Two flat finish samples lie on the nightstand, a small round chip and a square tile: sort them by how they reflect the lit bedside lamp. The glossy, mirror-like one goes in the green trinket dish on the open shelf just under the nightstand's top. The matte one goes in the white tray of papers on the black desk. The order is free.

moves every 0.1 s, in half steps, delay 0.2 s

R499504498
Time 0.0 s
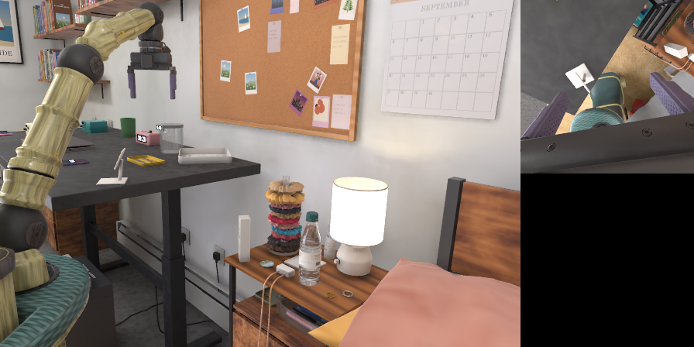C513 R422511548499600500600501495110e398491483

hold
Re499492498
Re498482492
Re496474489
Re496468487
Re494462487
R500504500e493458485
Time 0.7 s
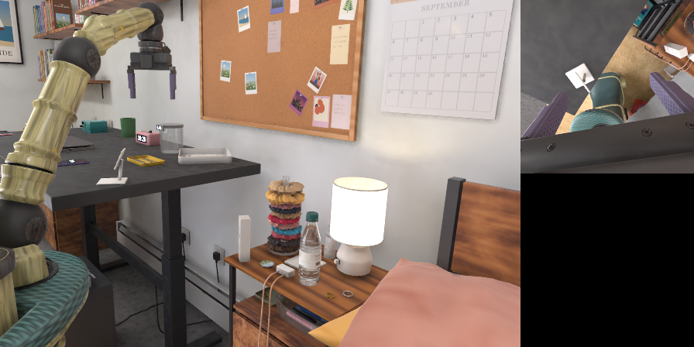C513 R422511548499600500600501495110e398487481

Re495454485
Re495452485
Re494452487
Re494452489
Re497452490
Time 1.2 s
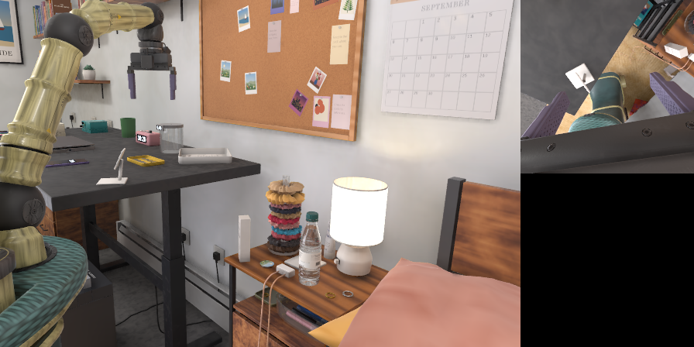C513 R422511548499600500600501495110e396476477

Re498454492
Re498456492
Re498458494
Re499462496
Re499466498
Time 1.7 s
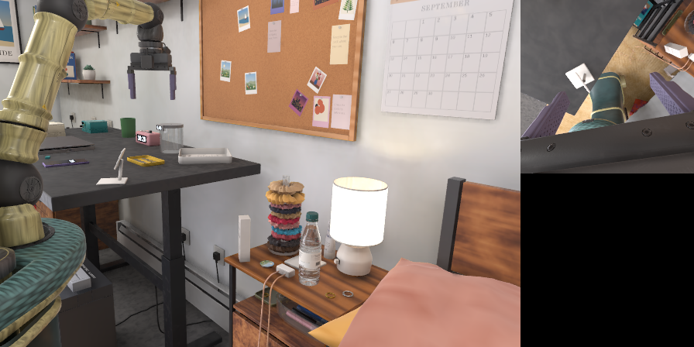C513 R422511548499600500600501494110e395463475

Re499472498
R500500500e499478498
Re499484498
hold
hold
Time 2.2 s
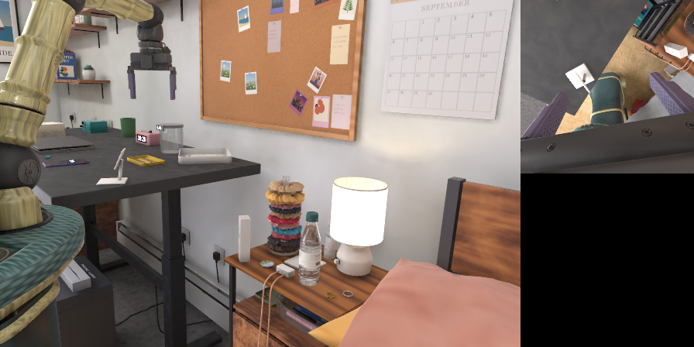C513 R422511548499600500600501494110e395454474

hold
hold
R519520481501504497500
R538540462504512494500
R553554449506518492500
R559560443506520492500
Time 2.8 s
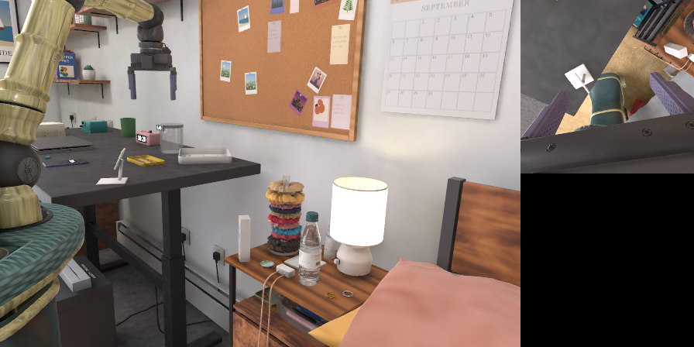C513 R423513547500600501600500493110e395453473

R561564442506520492500
R563564442508520491500
R562564440508522491500
R562566440508522491500
R561566442508522493500
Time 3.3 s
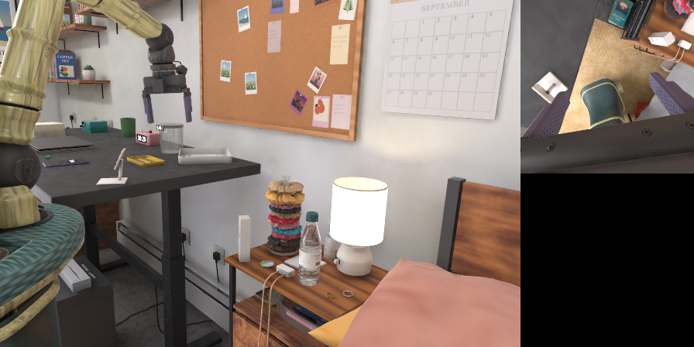C513 R439529532508599506597494475110e395449463

R561566442508522493500
R561564442508520493500
R561564442509520495500
R561564442509522495500
R563566442511522494500
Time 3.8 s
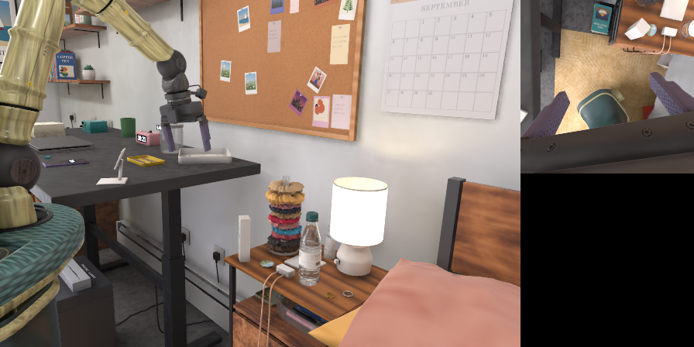C513 R456546516517598511589490455110e399449461

R561564442511520496500
R561564440511520496500
R561564442511522496500
R563566442513522496500
R563564442513522496500
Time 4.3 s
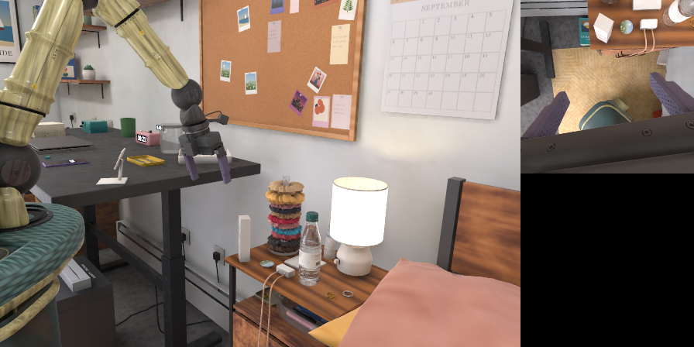C513 R473564499523596516577492437110e411453462

R561562442514520498500
R552554452512518498500
R542544461510514497500
R522526478506508498500
R508508491
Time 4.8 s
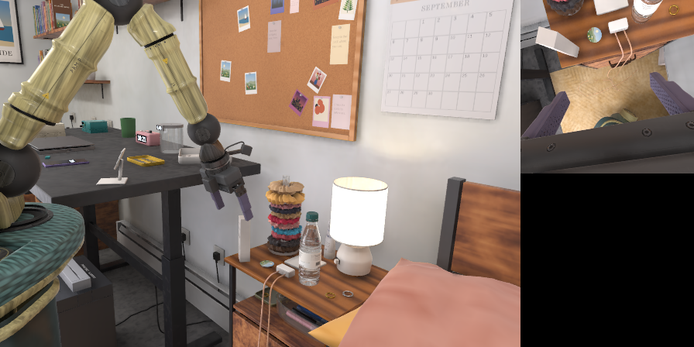C513 R489580484530593522563498422110e434461451

hold
hold
hold
hold
R498504501
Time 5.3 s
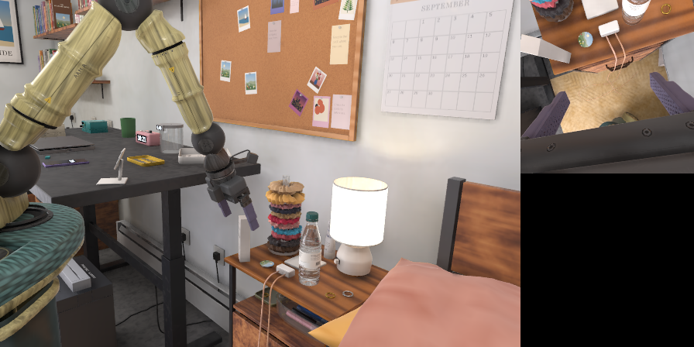C513 R492583481531592523560500420110e438463447

hold
R500504500
hold
hold
R504512507503500495496
R509522516508500491486
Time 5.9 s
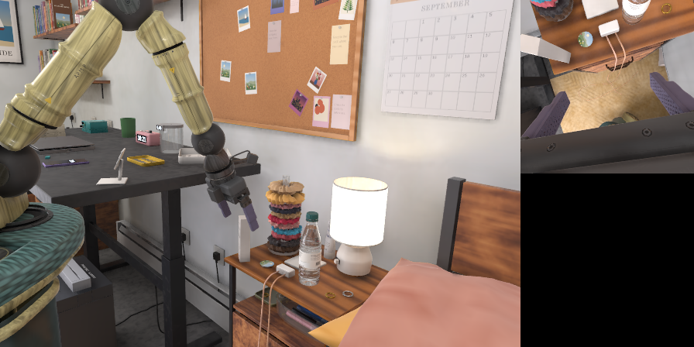C513 R492583481531592523560500420110e438463447

R515536527512498486500
R522548535517496480488
R526554542522496476500
R527558546523498474489
R528558548524498471500
